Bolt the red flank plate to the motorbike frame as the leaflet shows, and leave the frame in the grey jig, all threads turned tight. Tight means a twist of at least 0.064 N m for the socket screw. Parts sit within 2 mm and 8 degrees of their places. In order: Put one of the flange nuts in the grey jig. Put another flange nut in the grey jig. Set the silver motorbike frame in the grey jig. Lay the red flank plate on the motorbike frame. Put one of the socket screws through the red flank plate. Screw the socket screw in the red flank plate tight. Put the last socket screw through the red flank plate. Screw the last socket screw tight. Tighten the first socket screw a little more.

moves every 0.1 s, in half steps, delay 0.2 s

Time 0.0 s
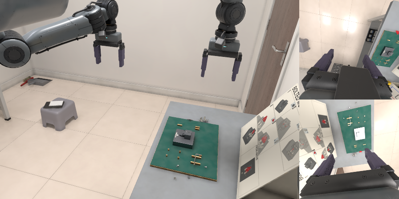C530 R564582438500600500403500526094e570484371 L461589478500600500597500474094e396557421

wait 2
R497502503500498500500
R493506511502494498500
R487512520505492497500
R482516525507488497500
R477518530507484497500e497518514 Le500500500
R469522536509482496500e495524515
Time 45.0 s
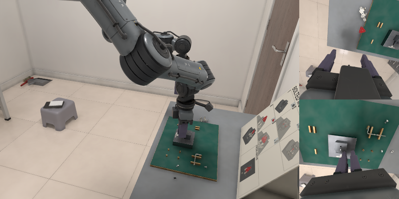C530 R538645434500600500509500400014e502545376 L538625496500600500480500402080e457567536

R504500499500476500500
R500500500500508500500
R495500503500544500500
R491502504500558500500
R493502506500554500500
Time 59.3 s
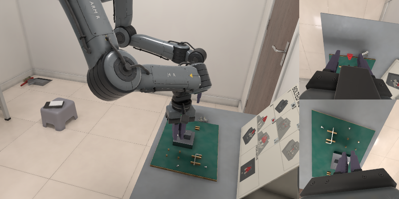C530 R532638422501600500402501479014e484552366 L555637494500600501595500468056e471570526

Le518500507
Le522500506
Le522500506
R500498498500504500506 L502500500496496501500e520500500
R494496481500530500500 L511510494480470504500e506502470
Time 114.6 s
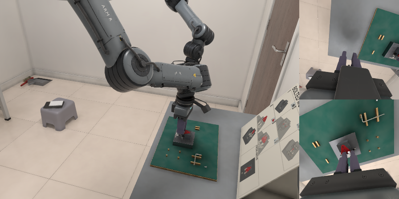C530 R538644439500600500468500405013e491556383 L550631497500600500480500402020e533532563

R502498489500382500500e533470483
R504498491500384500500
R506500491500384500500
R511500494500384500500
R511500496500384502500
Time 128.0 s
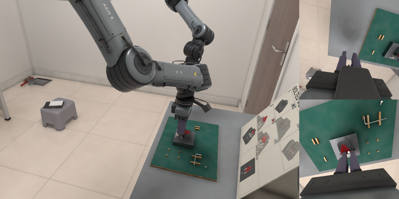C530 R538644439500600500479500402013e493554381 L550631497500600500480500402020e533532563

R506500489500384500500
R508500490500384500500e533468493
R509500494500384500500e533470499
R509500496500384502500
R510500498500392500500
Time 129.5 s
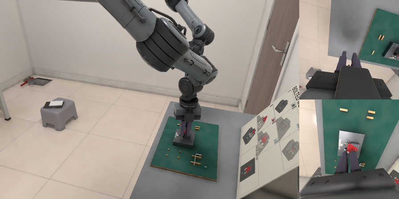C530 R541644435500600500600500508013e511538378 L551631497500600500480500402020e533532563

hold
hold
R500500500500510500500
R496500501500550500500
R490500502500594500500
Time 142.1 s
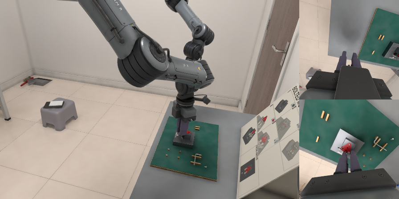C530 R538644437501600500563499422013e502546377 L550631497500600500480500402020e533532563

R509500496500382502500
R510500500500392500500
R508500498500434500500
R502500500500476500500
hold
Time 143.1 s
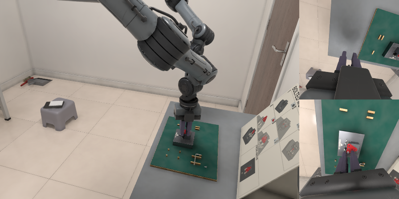C530 R540644435500600500600500508013e511537378 L551631497500600500480500402020e533532563

R500500500
hold
R500500500500508500500
R496500501500550500500
R490500502500594500500
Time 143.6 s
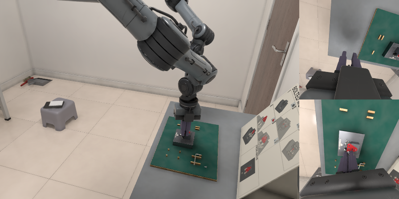C530 R540644435500600500600500507006e511537378 L551631497500600500480500402020e533532563

R491500504500612500500e458540496
R491500506502616500500
R491500508502616500500
R494500509500616500500
R496502511500616500500
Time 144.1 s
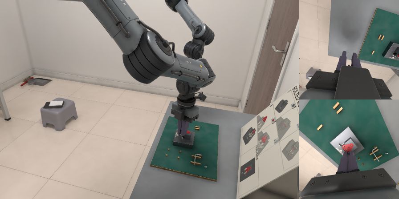C530 R538644436500600500566500425006e503545377 L550631497500600500480500402020e533532563

R499502513500616500500
R502500512500616500500
R502500512502608500510
R504500507502568500507
hold
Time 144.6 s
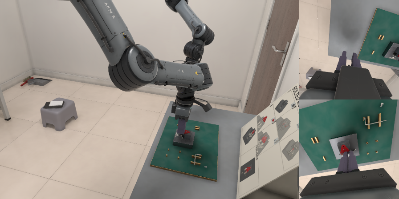C530 R538644439500600499462499407006e494554382 L550631497500600500480500402020e533532563

R500500502500502500500
hold
hold
R500500498500492500500
R499500494500450500500
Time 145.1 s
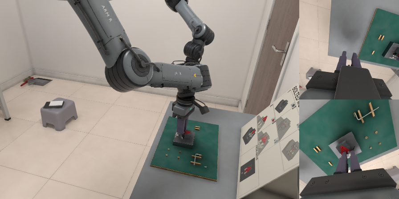C530 R538644440500600500445500417013e491556383 L551631497500600500480500402020e533532563

R498500492500406500500e525478481
R500500488500386500500
R500500488500384500500
R502498489500384500500
R504500491500384500500
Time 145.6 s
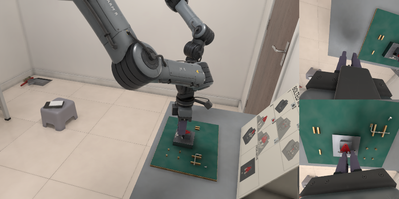C530 R537644438500600500512500401013e496552380 L551631497500600500480500402020e533532563

R507500493500384502500
R509500494500382502500
R511500496500382500500
R510500498500392500487
R506498499500434500500
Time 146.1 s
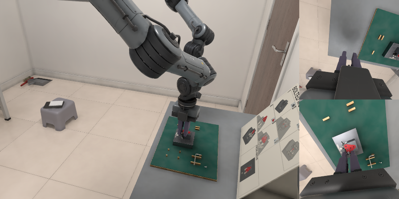C530 R539644436500600500595500468013e507542377 L551631497500600500480500402020e533532563

R502498500500478500500
hold
hold
hold
R500500500500508500500e491508498
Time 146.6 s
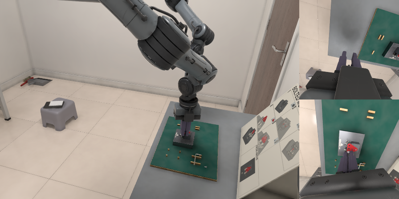C530 R540644435500600500600500508006e511537378 L550631497500600500480500402020e533532563

R496500501500550500500
R492500502500594500500
R491500504502612500500
R491500506502616500500
R494500509500616500500
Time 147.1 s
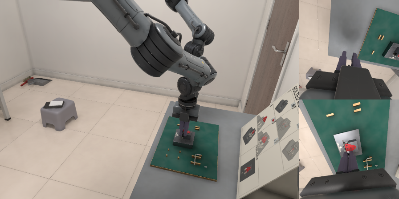C530 R539644436500600499592500461006e507541377 L550631497500600500480500402020e533532563

R494500511500616500500
R496502511500616500500
R499502513500616500500
R502500512500616500500e457536521
R502500512500608500510
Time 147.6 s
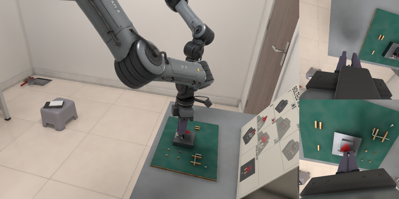C530 R537644438500600500505500400006e498550379 L550631497500600500480500402020e533532563

R501502506500568500507
hold
R500500502
R500500500502492498500
R499498496502450498500
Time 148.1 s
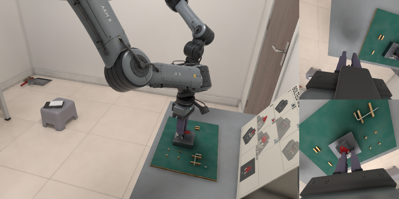C530 R538644440499600500445499417016e490556384 L551631497500600500480500402020e533532563

R498500490500406500500
R502500489498386500500
R500500490500382500500
R502498489500384502500
R504498489500384502500
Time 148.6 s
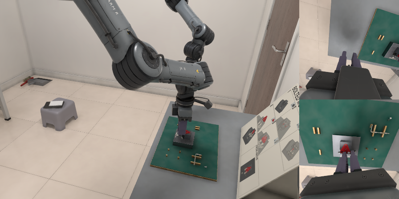C530 R538644438501600500524500403013e498549379 L551631497500600500480500402020e533532563

R509500492500384500500e533470493
R509500494500384500500e532470497
R509500496500384500500
R512500498500392500500
R505500497500434500500
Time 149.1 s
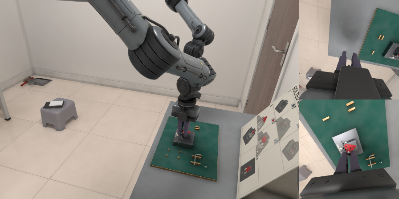C530 R540644436501600500598499478013e508540377 L550631497500600500480500402020e533532563

R500498500500476502500
hold
hold
R500502500500502500487
R500502500
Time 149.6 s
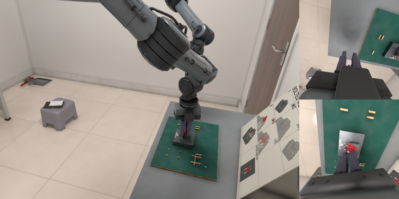C530 R540644435500600500600500508013e511537378 L551631497500600500480500402020e533532563

hold
hold
hold
hold
R500502500500508500500
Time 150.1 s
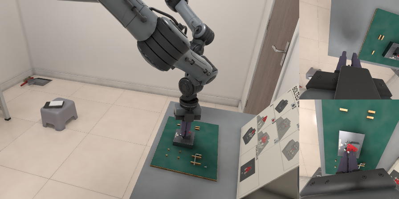C530 R540644435500600500600500508006e511537378 L550631497500600500480500402020e533532563

R496502501500550500500
R492500502500594500500
R491500504500614498500
R491502506500618498500
R494502509500616500500
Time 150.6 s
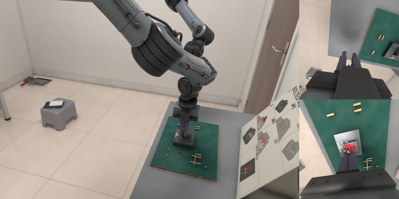C530 R539644436500600500592500461006e508540377 L550631497500600500480500402020e533532563

R494500511500616500500e459538510
R496500511502616500500e456538513
R499502513502616500500e459534517
R502502512500616500500e464532522
R504500511500608500510
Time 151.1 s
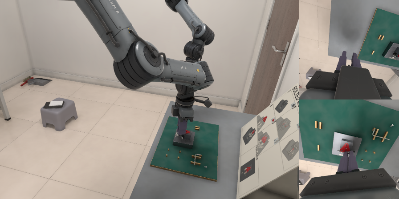C530 R537644438500600500505500400006e497550379 L551631497500600500480500402020e533532563

R504500507500568500507
hold
hold
hold
hold
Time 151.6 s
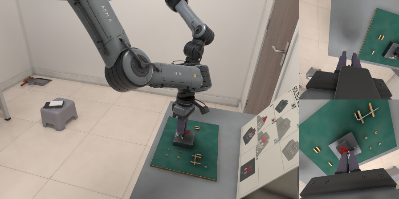C530 R538644440500600500445499417016e491556384 L551631497500600500480500402020e533532563

R500500498500492500500
R497500496500450500500
R496500493500406500500
R500500488500388500500
R501500487500384500500
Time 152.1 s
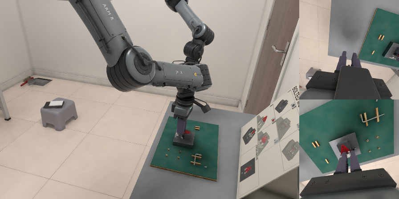C530 R538644439500600500469500405013e492555383 L550631497500600500480500402020e533532563

R502500489500384500500
R504500491500384502500
R506500491500384502500e533468493
R511498494500384500500e532468495
R509500496500384500500e535466501
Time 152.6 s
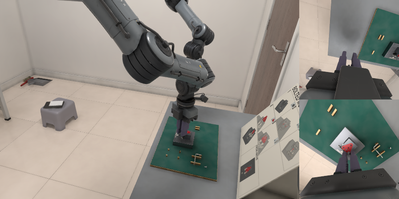C530 R538644436500600500571500430013e503545378 L550631497500600500480500402020e533532563

R510500498500392502500e534466505
R508500498500432502500
hold
hold
R498500500500500500500
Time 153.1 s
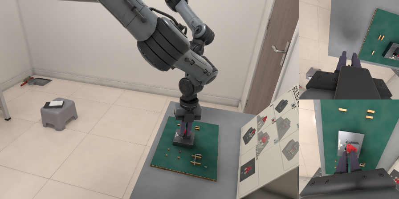C530 R541644435500600500600500508013e511537378 L551631497500600500480500402020e533532563

R498498500
R498492500
R496488499
R491494498
R487500499
